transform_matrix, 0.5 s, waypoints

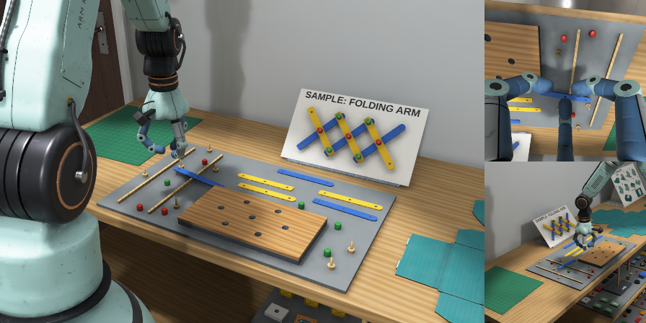R 398 129 139, 0 0 -100, 43 90 0, 22, tips 0 -24 133, 14 8 133, -14 8 133. Base. Camera -335 -472 618, 76 44 -47, 49 -87 -1
matrix: -0.902 0.431 -0.004 0.398 0.431 0.902 0.003 0.129 0.005 0.001 -1.000 0.139; gripper: 0.022; thumb: 0.000 -0.024 0.133; index: 0.014 0.008 0.133; middle: -0.014 0.008 0.133
base: 0.000 0.000 0.000

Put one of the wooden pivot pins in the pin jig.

matrix: -0.836 0.549 -0.005 0.387 0.549 0.836 0.003 0.117 0.006 0.000 -1.000 0.094; gripper: 0.010; thumb: 0.000 -0.015 0.130; index: 0.008 0.005 0.129; middle: -0.008 0.004 0.129
